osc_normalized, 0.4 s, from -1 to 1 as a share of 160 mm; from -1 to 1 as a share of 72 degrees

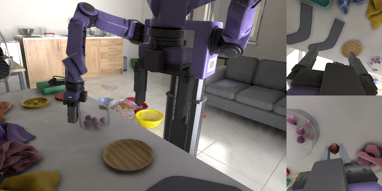R 547 -191 869, 5 -9 -99, 81 59 -2, 31. L 625 240 1074, 0 0 -100, 0 -100 0, 94. Base. Camera 963 430 1234, -77 -54 -35, -58 81 5

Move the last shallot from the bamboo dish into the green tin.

[0.001, -0.525, 0.011, 0.031, -0.046, -0.406, 0.40, 0.000, 0.000, 0.000, 0.000, 0.000, 0.000, -1.00, 0.000, 0.000, 0.000]
